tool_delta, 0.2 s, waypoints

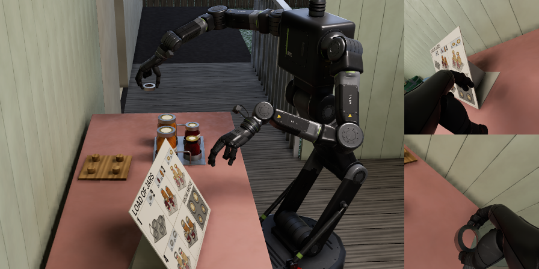R -228 848 2209, 0 100 0, -99 0 -14, 49, tips 15 15 124, 24 79 125, 6 79 125, -10 43 56, -22 42 51. L 74 891 1592, -30 94 -17, 71 34 61, 77, tips 15 -1 124, 24 -93 126, 7 -93 125, -10 -40 66, -21 -39 60. Base. Camera 1026, 0 44 90, 100 -1 0

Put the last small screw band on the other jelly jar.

R501501501500500498485t503535491i499484497m500482495r500500500l500500500 L500500501500500500501t500501500i500500500m500499501r500500500l500500500 B472480482
